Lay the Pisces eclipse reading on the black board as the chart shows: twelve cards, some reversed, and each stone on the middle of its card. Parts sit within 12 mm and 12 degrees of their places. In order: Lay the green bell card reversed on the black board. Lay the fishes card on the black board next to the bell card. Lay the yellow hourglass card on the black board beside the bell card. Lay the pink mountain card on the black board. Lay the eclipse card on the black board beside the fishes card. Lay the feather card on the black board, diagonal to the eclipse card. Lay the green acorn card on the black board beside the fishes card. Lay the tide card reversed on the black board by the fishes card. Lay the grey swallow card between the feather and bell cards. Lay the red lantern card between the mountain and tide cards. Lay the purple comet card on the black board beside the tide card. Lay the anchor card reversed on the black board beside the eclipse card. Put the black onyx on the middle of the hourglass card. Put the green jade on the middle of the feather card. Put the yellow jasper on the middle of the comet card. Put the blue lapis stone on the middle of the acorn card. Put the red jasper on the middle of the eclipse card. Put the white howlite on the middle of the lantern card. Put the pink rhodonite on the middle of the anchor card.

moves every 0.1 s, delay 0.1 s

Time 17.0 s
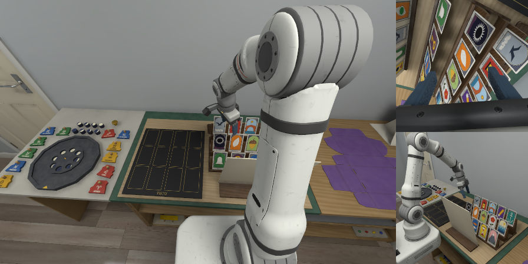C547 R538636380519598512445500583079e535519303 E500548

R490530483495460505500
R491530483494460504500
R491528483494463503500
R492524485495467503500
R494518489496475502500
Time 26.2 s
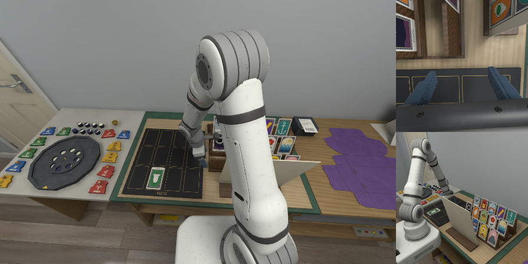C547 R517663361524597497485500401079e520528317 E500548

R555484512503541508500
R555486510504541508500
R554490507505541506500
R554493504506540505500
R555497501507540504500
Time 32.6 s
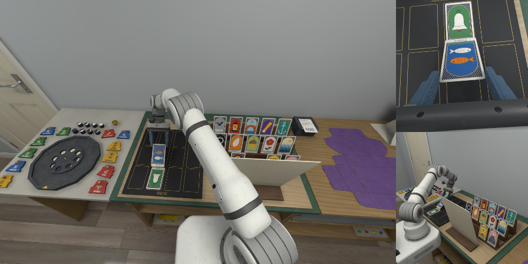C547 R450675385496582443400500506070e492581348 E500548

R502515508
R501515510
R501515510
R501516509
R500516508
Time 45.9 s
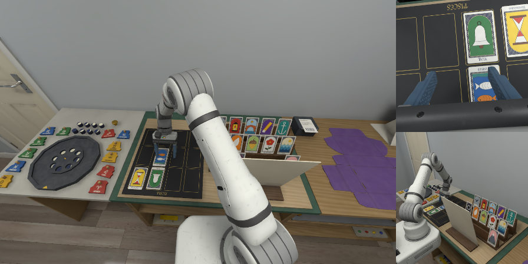C547 R468671369496591459400499507079e503550335 E500548

R561481508508499499500
R562484504508499499500
R562487501508500499500
R562488499508500498500
R563489497508500498500
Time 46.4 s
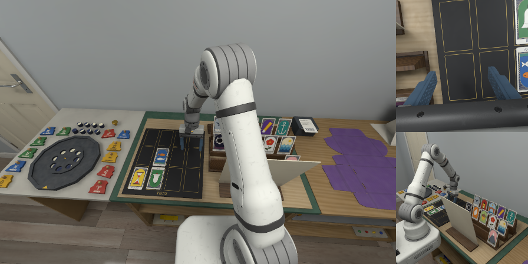C547 R501662372497596473400499507079e522535327 E500548

R564490496509500499500
R564490496509500499500
R563489496508500499500
R563489496508500499500
R564490497508500499500
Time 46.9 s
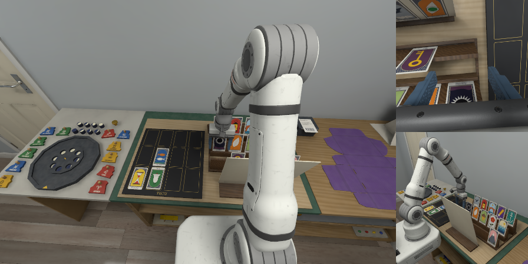C547 R535657369498599489400499507079e539526316 E500548

R564490497508500499500
R563490497509500498500
R563489497509500498500
R564489496508500499500
R565489497508500499500
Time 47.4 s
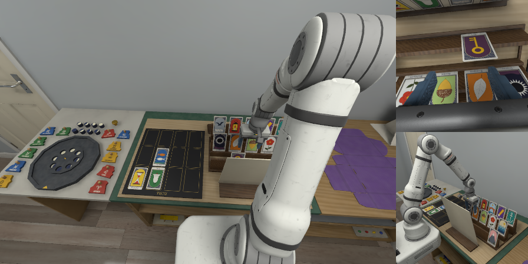C547 R569651367500600505400499506079e553521306 E500548

R564489498509500499500
R564489498509500499500
R564489497509500499500
R561493497508501499500
R554500495507501499500
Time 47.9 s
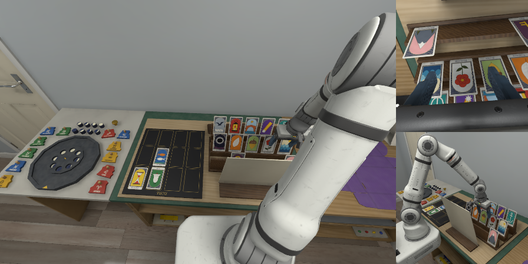C547 R604645365500598521400499506079e566522300 E500548

R542511493506500499500
R528523492504500499500
R514528492
R504524494
R500515496
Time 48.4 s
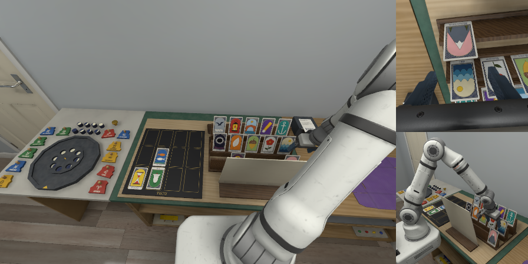C547 R620655361501596528400499507079e577527303 E500548

hold
R500501500
hold
hold
R500505501
R500512503
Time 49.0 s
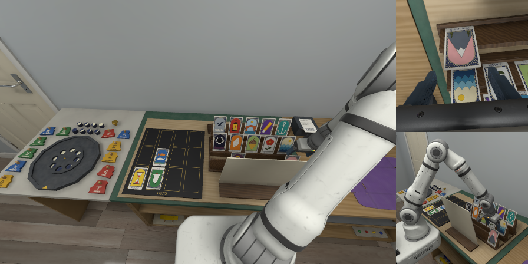C547 R620658360502596528400500507079e579528305 E500548

R500517505
R500519505500500499500
R500516504
R501510503
R501505501
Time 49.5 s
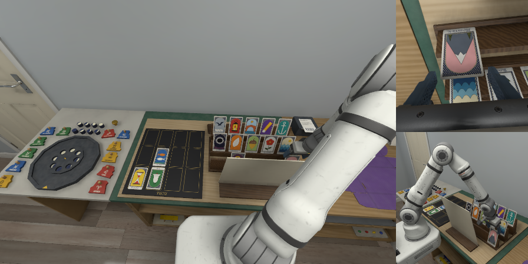C547 R620666363502596527400500507079e583533310 E500548

R500501500
hold
hold
R500500500500500500490
hold
hold
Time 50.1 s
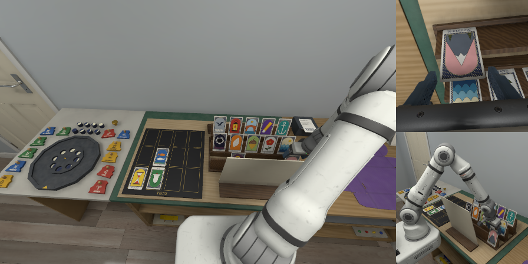C547 R620667363502596527400500507074e583533310 E500548

hold
R500499500
R500496500
R499491500
R494482502
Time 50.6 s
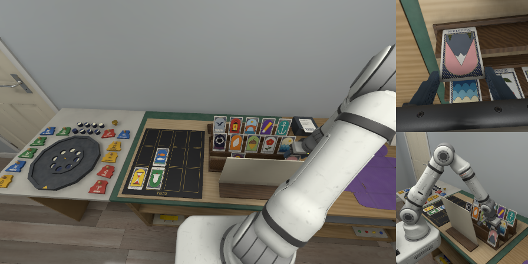C547 R620665363502596527400501507070e582532309 E500548

R487474505498500500500
R477466510496500500500
R468460514495500501500
R461457516494500501500
R458457516494500501500
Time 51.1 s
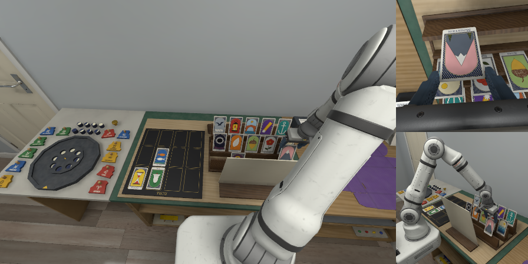C547 R606646369502598521400500507070e567523303 E500548

R457457517494500501500
R458458518493500501500
R455465519493500501500
R452475521493500501500
R449488522492500501500
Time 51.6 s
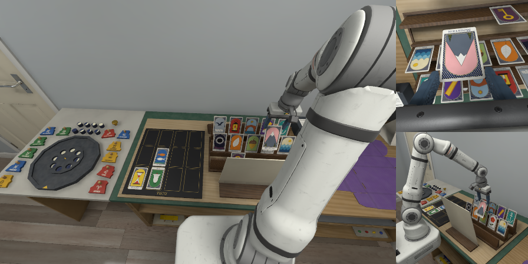C547 R582626379501600509400500507070e553519301 E500548

R446499523492500501500
R443507524492499501500
R442510524492499501500
R442511524491500501500
R443510524491500501500
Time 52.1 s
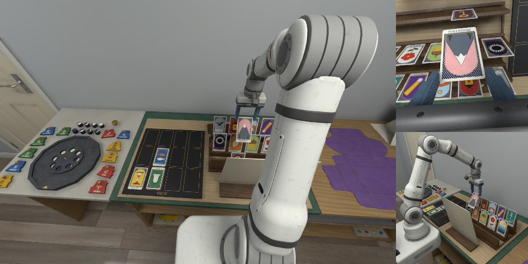C547 R551629392500600492400501506070e544525316 E500548

R443510524492500501500
R443511524492500502500
R445515523492500502500
R449520522493500501500
R455530518494500501500
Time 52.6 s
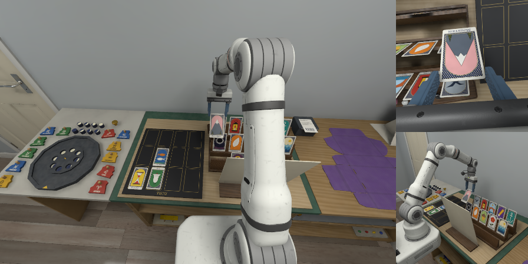C547 R521637404499597477400500506070e531540334 E500548

R462540515495500501500
R468549513495500501500
R472553512496500501500
R475552511497500501500
R478545509497500501500
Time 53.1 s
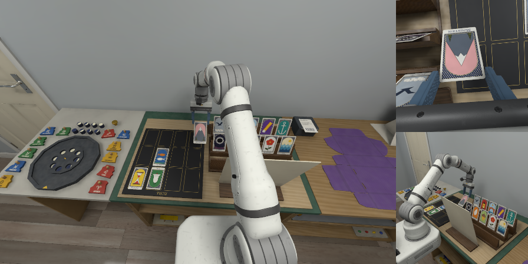C547 R504662412498595468400500506070e521562350 E500548

R484533506
R490521504499500500500
R496509501
hold
hold
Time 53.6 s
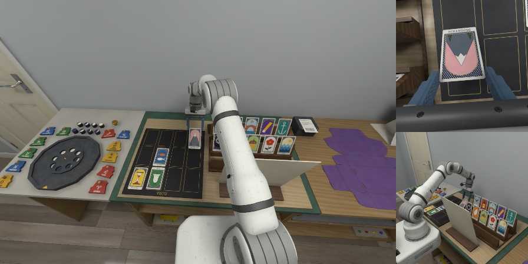C547 R499673414498594466400500506070e518572355 E500548

hold
hold
hold
R501505503
R501511506
R501515509
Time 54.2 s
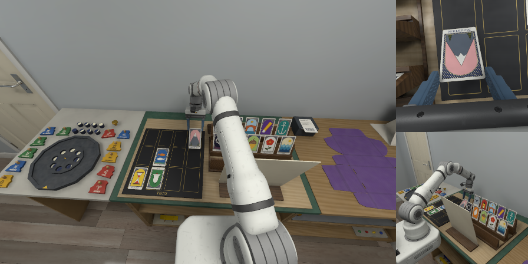C547 R499675415498594466400500506070e518574356 E500548

R501516511500501500500
R501516511
R501516510
R500517509
R500517508
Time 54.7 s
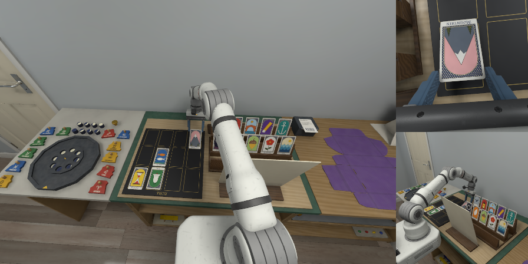C547 R499684421498594466400500507070e518586360 E500548

R501517507
R501516506
R500513504
R500509502
hold
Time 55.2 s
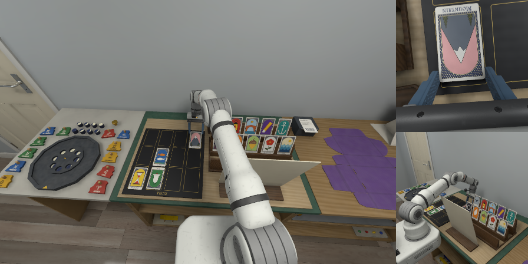C547 R500691423498594466400500507070e518595362 E500548

R500501500
hold
hold
R500500500500500500509
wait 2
R500499499
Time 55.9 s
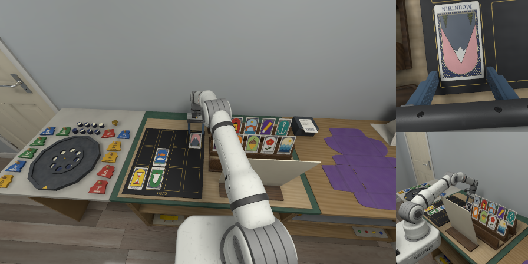C547 R500692424498594466400500507079e518595362 E500548

R500497499
R500493499
R501483499501500500500
R503470497502500500500
R506456494503500500500
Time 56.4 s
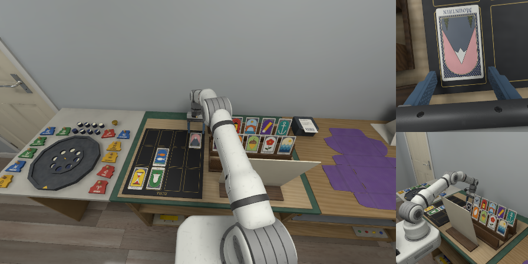C547 R500687423498594467400500507079e519588360 E500548

R509446491505500500500
R512443488507500499500
R517446483509500499500
R524453477512499499500
R531460470516499499500
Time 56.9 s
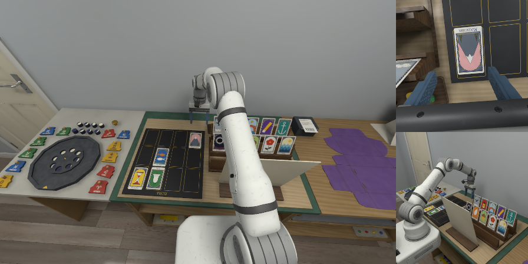C547 R507659416498598480400500507079e524554345 E500548

R535469465518500499500
R537479462519500498500
R537491463519500498500
R534502466518500498500
R527508472515500499500
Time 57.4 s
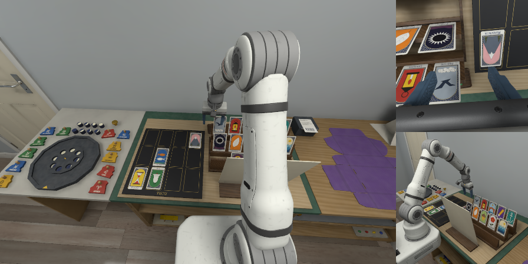C547 R526647398501599515400500506079e534527318 E500548

R518510481510500499500
R510507490505500499500
R504503496
hold
hold
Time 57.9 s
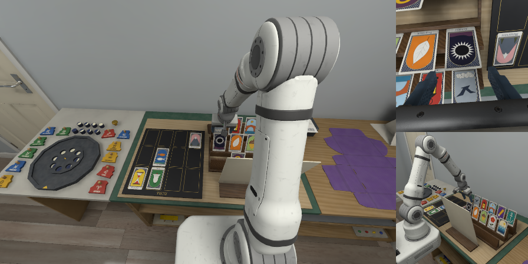C547 R533650390502596528400500506079e536524313 E500548

hold
R500506502
R500512504
R499517506
R499519507500501500500
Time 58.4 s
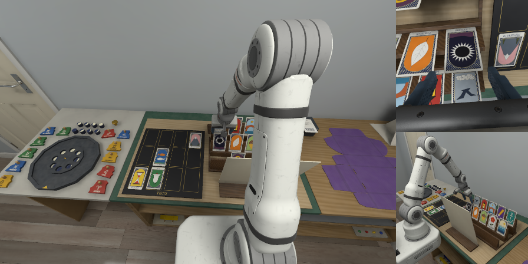C547 R533655392502596528400500506079e535526317 E500548

R500516505
R500511503
R500505501
R500501500
hold
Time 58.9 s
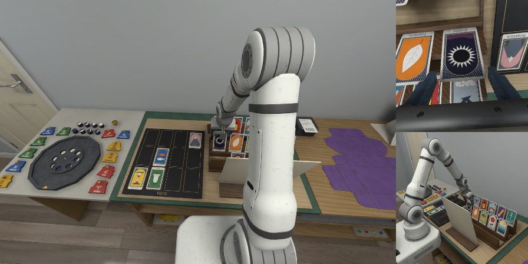C547 R532660394502596528400500507079e535529322 E500548

hold
R500500500500500500490
hold
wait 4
R500497500
R500494500
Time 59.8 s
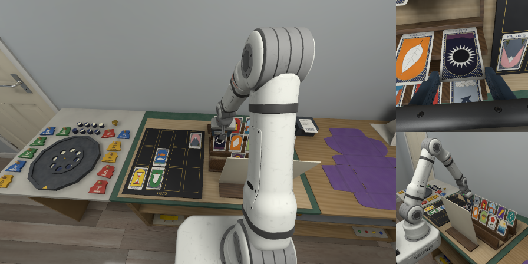C547 R532660394502596528400500507070e535529322 E500548

R495492499497500500500
R485493498493500501500
R471499496488500501500
R456509495481500501500
R445517494476499502500
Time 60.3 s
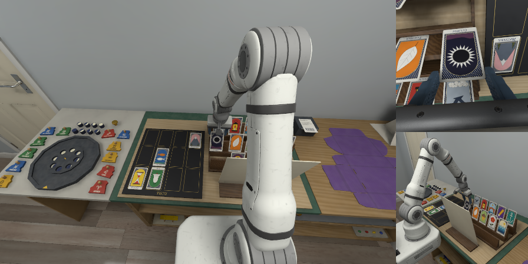C547 R523658393501599514400500507070e530532325 E500548

R439521493473500503500
R437523492472500502500
R436524492472500502500
R440525492474500503500
R447525493477500503500
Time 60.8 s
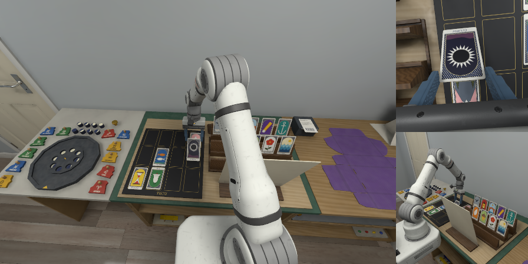C547 R491670389498594465400500507070e512557344 E500548

R459522495482500502500
R473517497488500501500
R486511498493500501500
hold
hold
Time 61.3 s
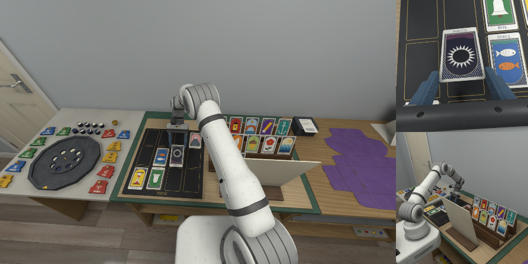C547 R474679387496582442400500506070e504575352 E500548

R500499500
hold
R500503501
R500508502
R501513504
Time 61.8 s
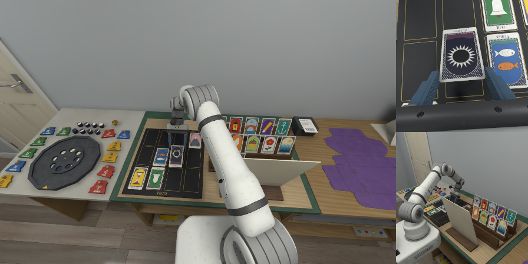C547 R474680387496582443400500506070e504576352 E500548

R501516507
R501517507
R500517506
R500515504
R500511503
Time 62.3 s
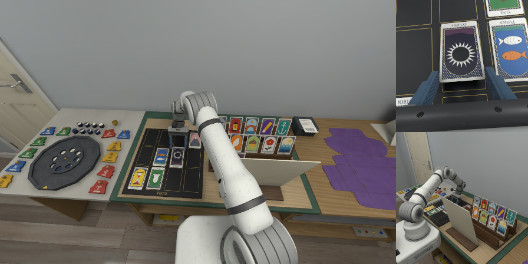C547 R474689390496582442400500506070e504585355 E500548

R500506502
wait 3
R500500500
hold
R500500501
R500500503
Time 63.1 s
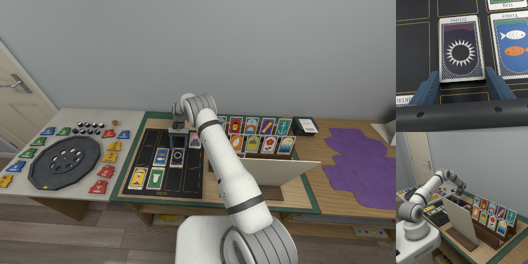C547 R474691391496582443400500506070e504587356 E500548

R500500504
R501499504
hold
R500500500
hold
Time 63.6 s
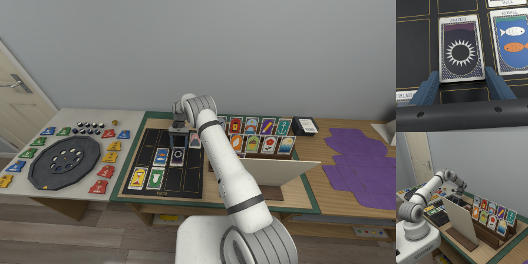C547 R475691393496582443400500506070e504588356 E500548

hold
R500500500500500499509
hold
hold
hold
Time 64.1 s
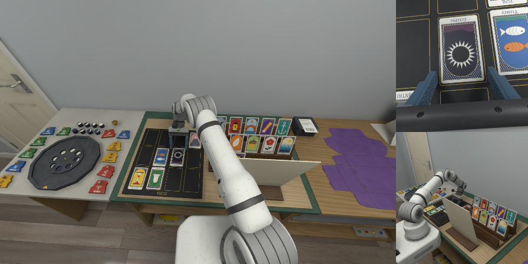C547 R475691393497582443400500506079e504589356 E500548

R500499500
R501495500
R503489499501500500500
R510479499504500500500
R517469499506500500500
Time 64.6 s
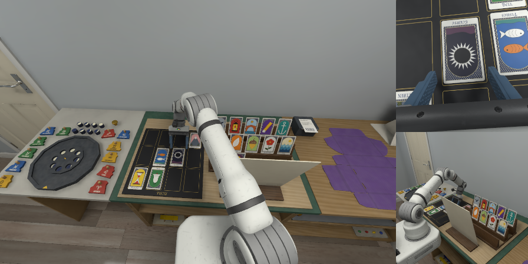C547 R476686392497583445400500506079e505583355 E500548

R527459499509500500500
R536453499511500499500
R542452498513500499500
R545456497514500499500
R550465498516500499500
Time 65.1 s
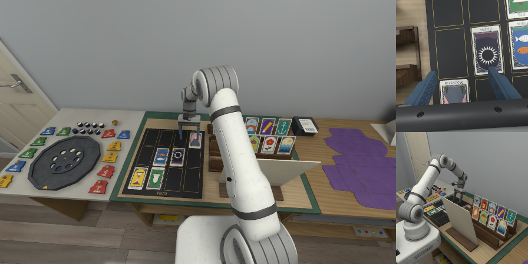C547 R496663392497593464400500507079e517551342 E500548

R556475498518500498500
R561484498519500498500
R564489498520500498500
R566491498521500498500
R565491498521500498500
